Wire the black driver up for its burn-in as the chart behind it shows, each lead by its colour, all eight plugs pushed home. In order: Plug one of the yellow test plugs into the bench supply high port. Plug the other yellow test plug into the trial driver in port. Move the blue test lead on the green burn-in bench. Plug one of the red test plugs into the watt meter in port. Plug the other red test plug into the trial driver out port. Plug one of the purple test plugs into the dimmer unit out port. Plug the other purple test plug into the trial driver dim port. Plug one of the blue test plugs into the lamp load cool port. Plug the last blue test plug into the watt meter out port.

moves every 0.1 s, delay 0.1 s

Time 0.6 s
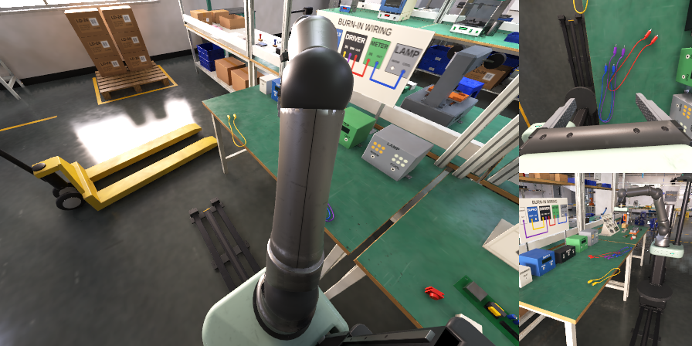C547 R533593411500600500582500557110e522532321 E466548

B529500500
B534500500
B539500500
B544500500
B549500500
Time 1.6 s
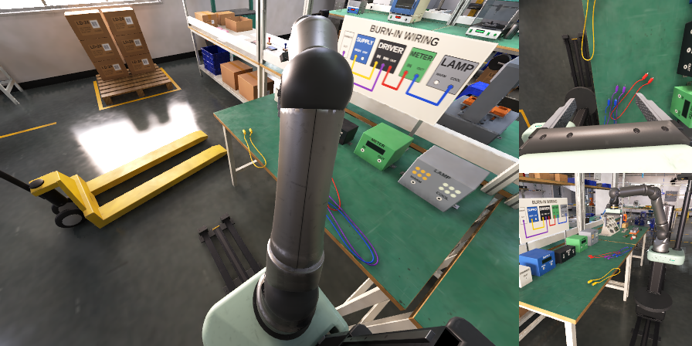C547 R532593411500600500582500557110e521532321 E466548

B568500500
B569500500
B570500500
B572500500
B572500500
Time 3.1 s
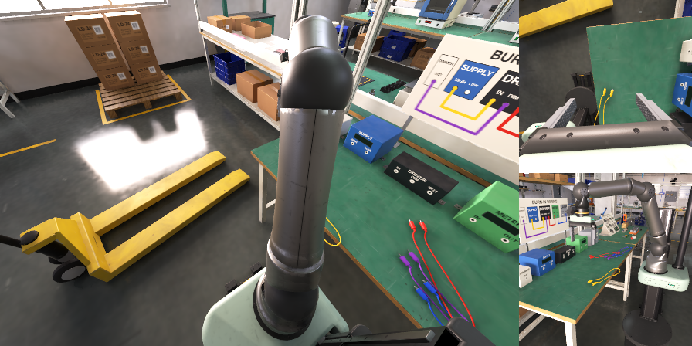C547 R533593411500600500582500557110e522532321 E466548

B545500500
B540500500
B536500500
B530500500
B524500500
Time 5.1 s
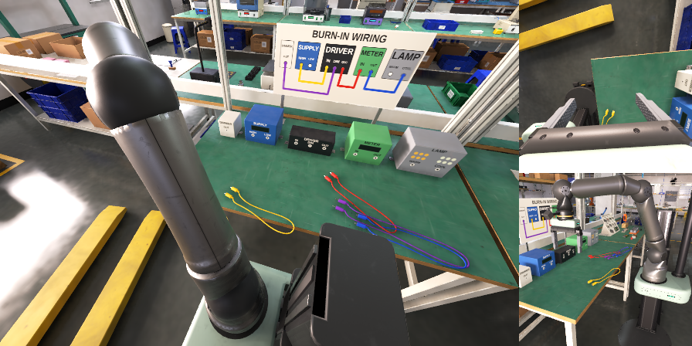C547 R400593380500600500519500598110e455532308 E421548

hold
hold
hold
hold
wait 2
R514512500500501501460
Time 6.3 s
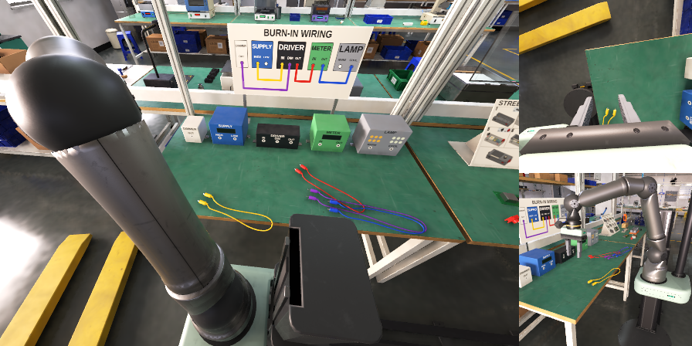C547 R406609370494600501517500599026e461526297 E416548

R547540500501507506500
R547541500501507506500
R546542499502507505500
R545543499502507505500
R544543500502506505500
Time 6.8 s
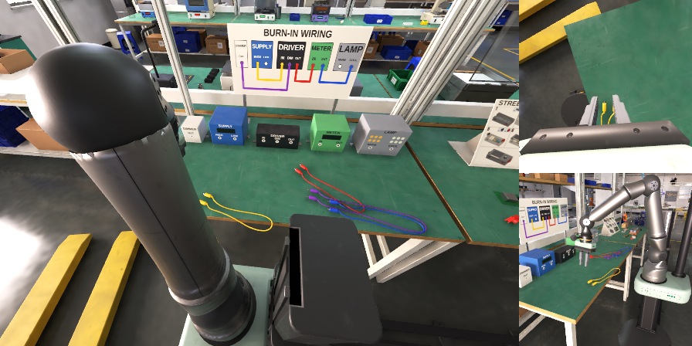C547 R432632370483598505530500595026e469525296 E416548

R541543500502505504500
R531538500501504503500
R519530500
R509516500
hold
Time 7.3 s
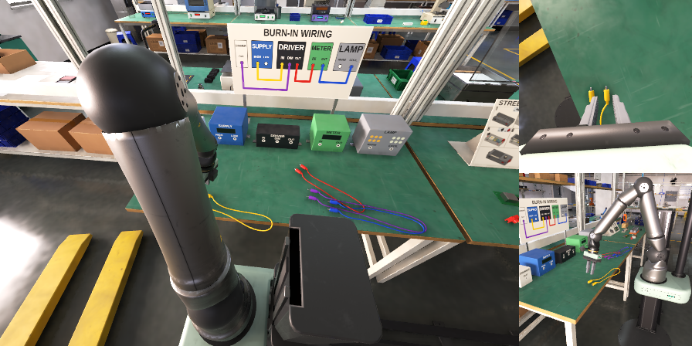C547 R449653370478597508537501593026e470528306 E416548

R500500500
hold
hold
hold
R499511501500501500500
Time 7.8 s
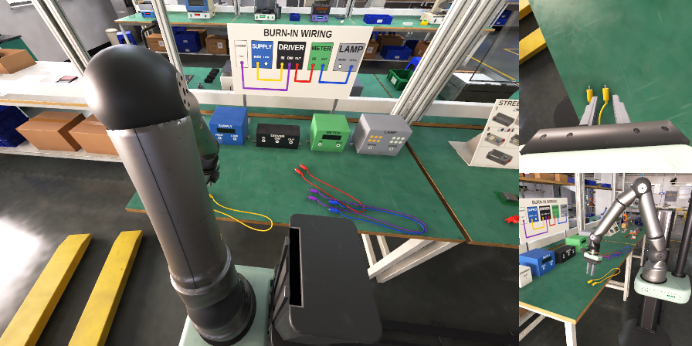C547 R449653370478597509537500593026e469528306 E416548

R498522501
R498525501
R499522500
R500517500
R500511500
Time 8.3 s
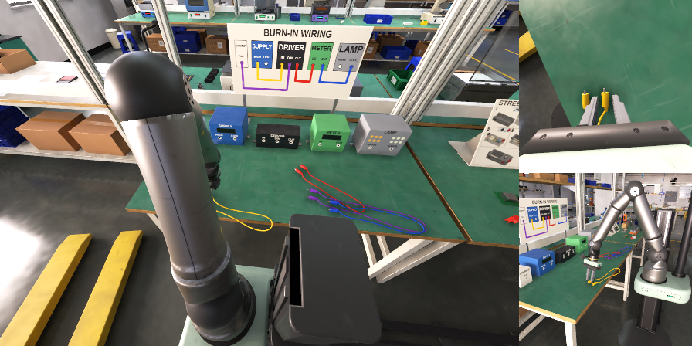C547 R448665370478597509538500593026e468532315 E416548

R500505500
R500502500500501500474
hold
R500500500500500500500
hold
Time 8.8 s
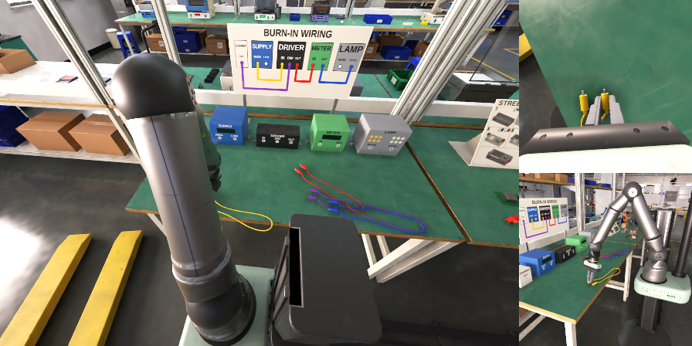C547 R448666370478597509538500592013e468533317 E416548

hold
hold
R499485507500503500500
R499472517500507500500
R500470533500515500500
R500475549500523500500
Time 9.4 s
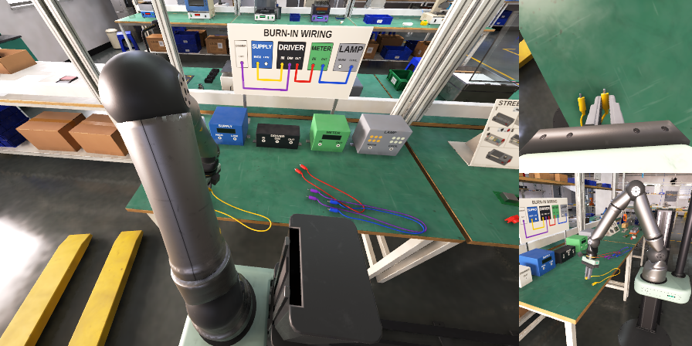C547 R448657378479597512550500587013e466531313 E416548

R499482556500528500500
R499489558501531500500
R500495560501533500500
R501498560501534500500
R501501560501534500500
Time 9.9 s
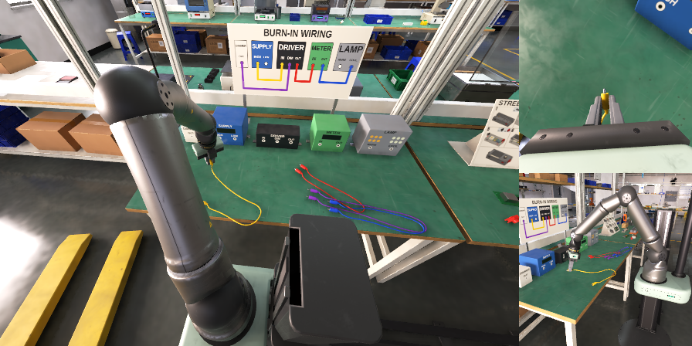C547 R448651411489597521590500544013e453541325 E416548

R501503559501533500500
R501507558500529500500
R501510555501525500500
R502512544501518500500
R502511530501510500500
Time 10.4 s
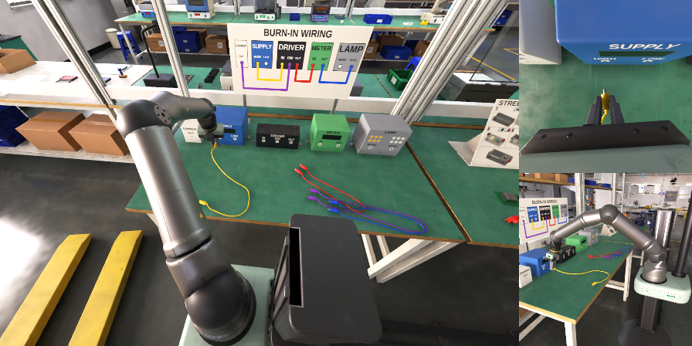C547 R448655441502597523600499494013e442564343 E416548

R502507516
hold
hold
hold
hold
R501500505
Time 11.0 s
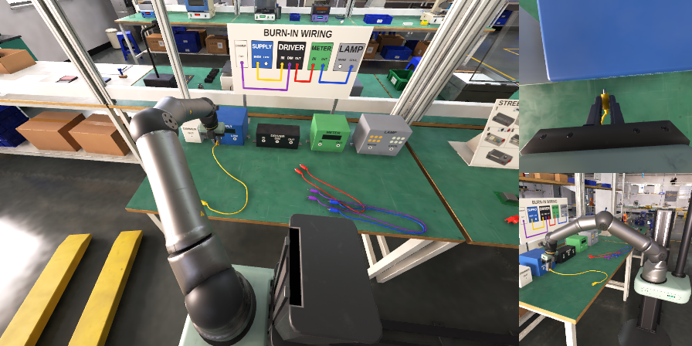C547 R448656445503597524600500491013e442567346 E416548

R502501510
R502501510
R501500508
R500500508
R501500508
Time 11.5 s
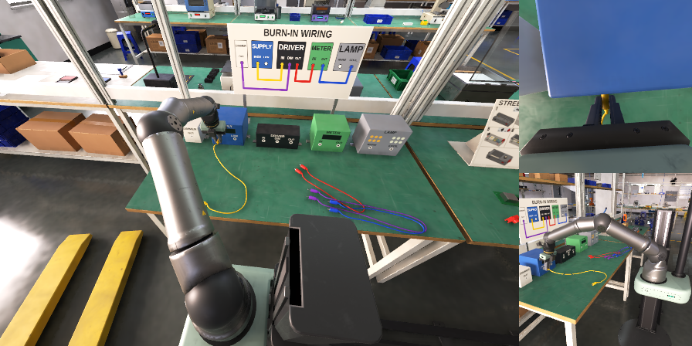C547 R449656449503597524600500491013e443572349 E416548

R501500508
R501500509
R501500511
R501500512
R501500509
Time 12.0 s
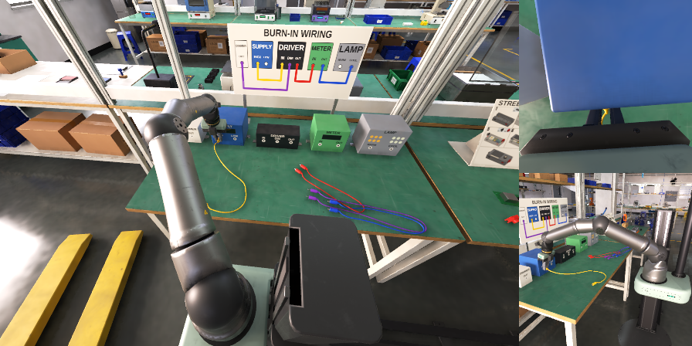C547 R449656452503597522600500491013e445575352 E416548

R501500510
R501500508
R501500505
R500500503
R500500501
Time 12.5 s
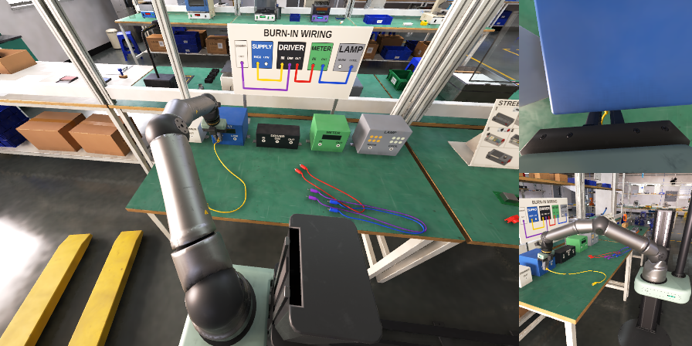C547 R449656452502597523600500491013e445574351 E416548

hold
hold
R501500501500501500513
hold
hold
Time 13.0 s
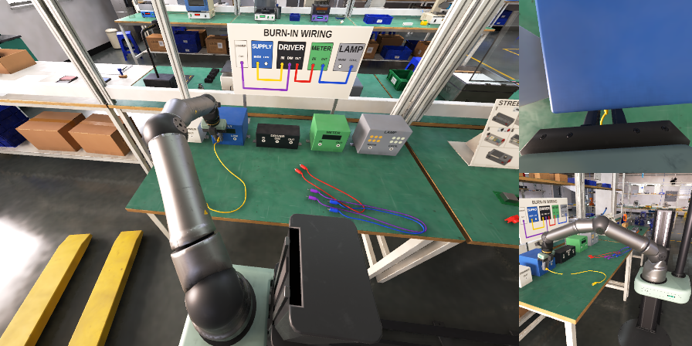C547 R449656452503597524599500490026e445574351 E416548

hold
R499499500
R499491498
R499483492500499500500
R499480476500495500500
R498482460500489500500
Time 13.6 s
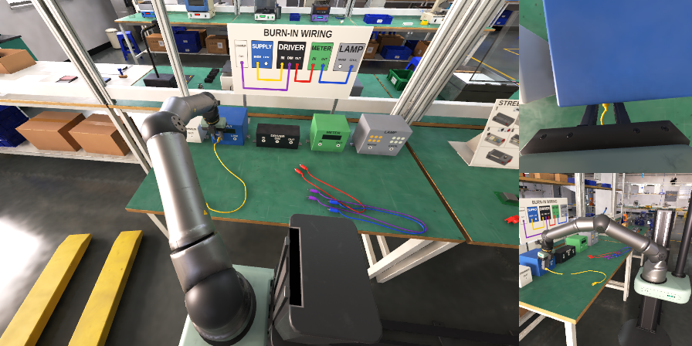C547 R449652449502597524600500492026e444567346 E416548

R496486447500482500500e501452461
R495492439499476500500e508453458
R495496435498472500500
R496498435498470499500
R496499434499468499500
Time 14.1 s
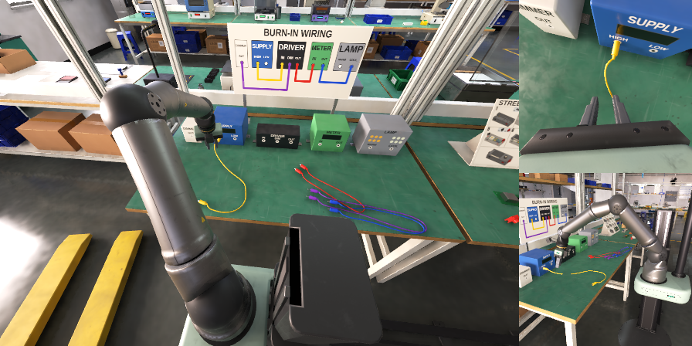C547 R447646417492597522594500533026e451541324 E416548

R496501434498467500500
R497503435498468499500
R496505435499470499500
R497507435499472499500
R498510439498476499500
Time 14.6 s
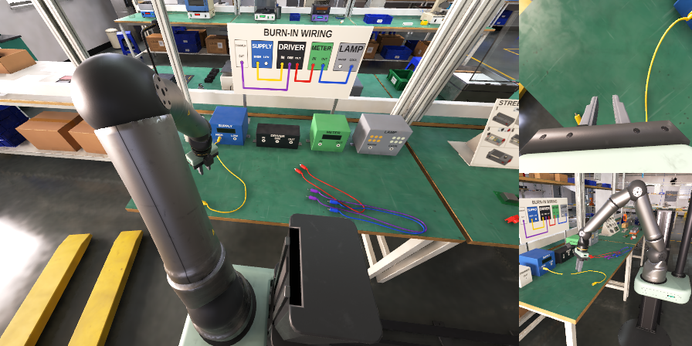C547 R445648381483598514559499581026e464528305 E416548

R498513452499483500500
R499514468499490500500
R499510484
R499503495499499500500
hold
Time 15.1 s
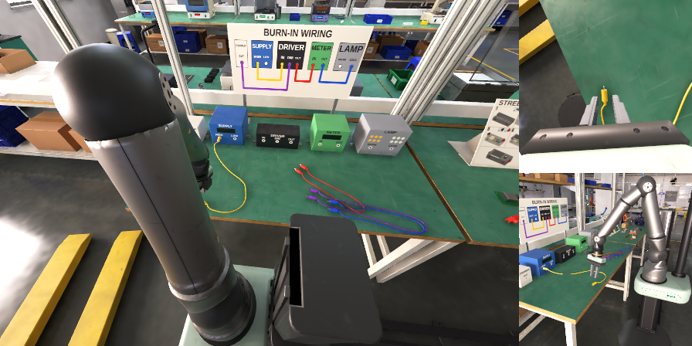C547 R444653361481598508539500592026e467526300 E416548

hold
hold
R500511499
R500521498500501500500
R500524499
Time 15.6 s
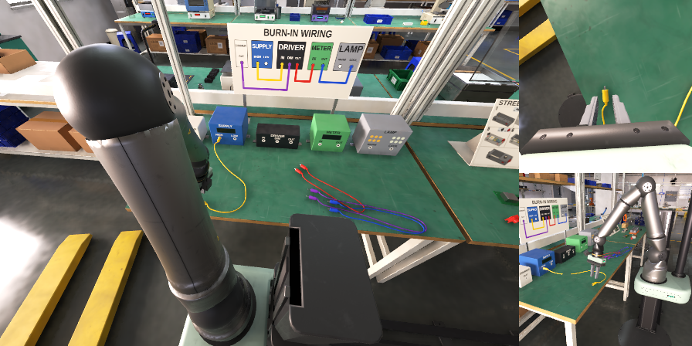C547 R444657361481598508539500592026e466527304 E416548

R500522499
R500517500
R500510500
R500505500
R500502500500500500474
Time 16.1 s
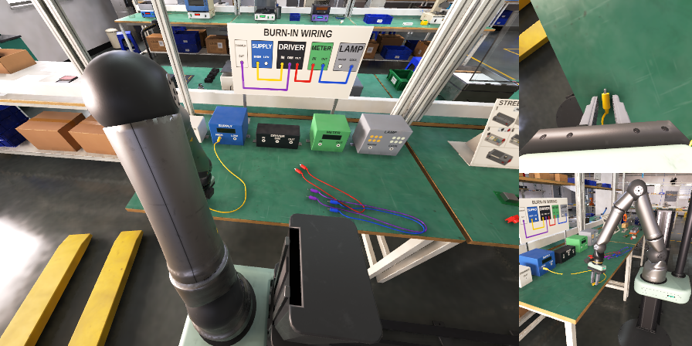C547 R444666361481598508539500592026e464530311 E416548

hold
hold
hold
hold
hold
R506487506500502500500
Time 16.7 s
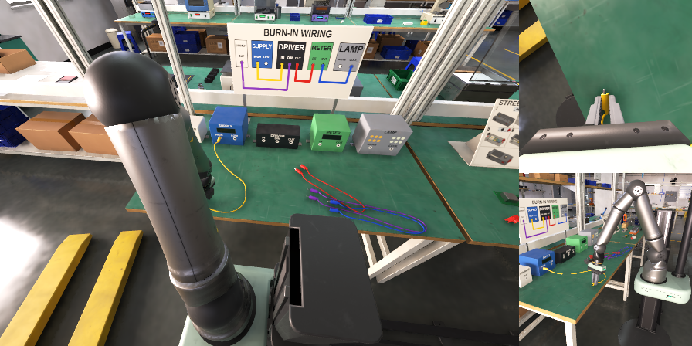C547 R444666361481598508539500592013e464530311 E416548

R513474514500505500500
R522473525500511500500
R531478536500516500500
R536484542500519500500
R537488544500521499500
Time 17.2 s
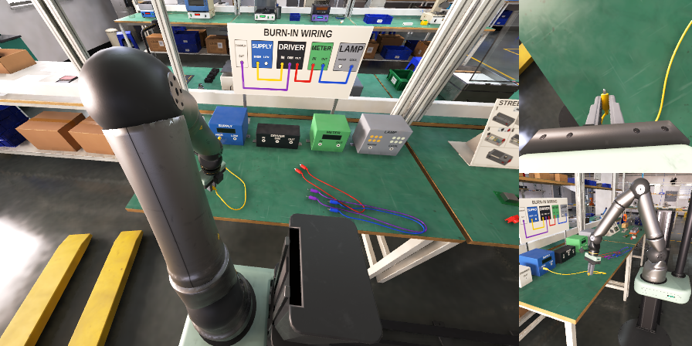C547 R458653377483598512560500580013e467529309 E416548

R538492545500523499500
R538495545501524500500
R538497545501525500500
R537498545500525500500
R537500545500524500500
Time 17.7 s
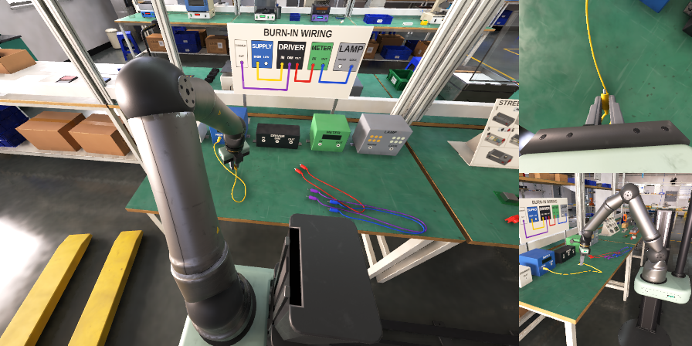C547 R479650402491598518590500544013e466537323 E416548

R537502545501524499500e494524534
R537503546501524499500e495528535
R535504546501522500500e500531536
R534507546501519500500
R530509544501516500500
